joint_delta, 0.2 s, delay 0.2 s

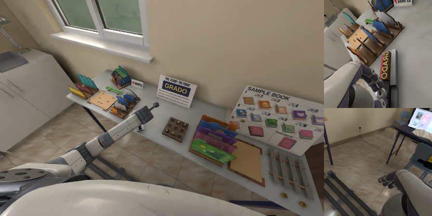R joints 13 133 -96 117 -105 44 10, -47 -681 955, 1 -38 -92, -100 -2 0, 96, tips 15 -12 123, 21 106 124, 4 106 125, -13 107 122, -28 104 102. L joints 22 29 -43 110 -1 -112 94, 482 227 815, 0 0 -100, -54 -84 0, 18, tips 16 -32 124, 23 -65 125, 6 -65 125, -10 -42 56, -22 -42 51. Torso joints 719. Base. Head 10 50. Camera 126 13 1426, 63 11 -77, 17 -99 0

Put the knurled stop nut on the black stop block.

Rt500500500 L496498500496496501505485t501491498i499505499m501504499r499500501l500500501 B500500500 E499500
